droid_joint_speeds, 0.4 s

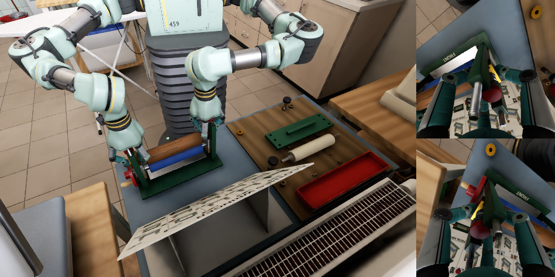R joints 80 35 -83 90 -134 110 89, 543 -196 861, 0 0 -100, -33 94 0, 19, tips 0 -27 146, 7 11 141, -7 11 141. L joints 82 17 -90 100 -133 108 158, 465 24 861, 0 0 -100, -34 94 0, 21, tips 0 27 146, 10 -11 141, -9 -11 141. Torso joints 331. Base. Camera 938 -23 1369, -66 7 -75, 13 99 -2

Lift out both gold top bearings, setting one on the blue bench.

[0.00, 0.00, 0.00, 0.00, 0.00, 0.00, -0.01, 0.97, 0.000, 0.000, -0.002, 0.009, -0.007, 0.001, -0.007, -0.007, 0.001, 0.00, 0.00, 0.00, 0.00, 0.00, 0.00, 0.00, 0.95, 0.000, 0.005, 0.002, 0.007, 0.004, 0.003, -0.008, 0.004, 0.003, 0.000, 0.000, 0.000, 0.000]
